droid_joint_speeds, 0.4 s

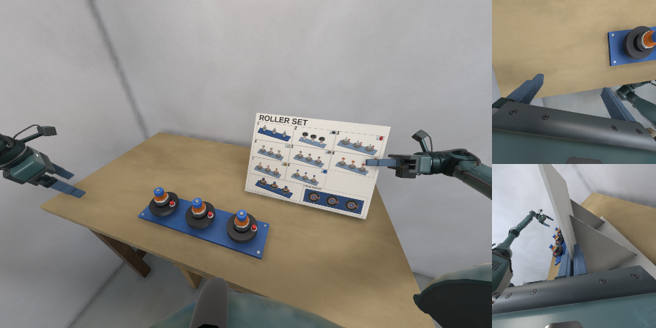R joints 35 74 -38 57 -19 89 -68, 462 -467 173, 38 91 -16, 76 -40 -51, 3. L joints 109 66 -114 74 -67 71 -44, 537 438 147, 23 -25 -94, -74 -68 0, 110. Torso joints 329. Base. Camera 115 -14 489, 78 -12 -61, -16 -99 0

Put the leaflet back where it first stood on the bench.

[-0.01, -0.04, -0.01, -0.06, -0.02, 0.03, -0.04, 1.00, 0.00, -0.01, 0.00, 0.00, 0.00, 0.00, 0.00, 0.00, 0.000, 0.000, 0.000, 0.000]
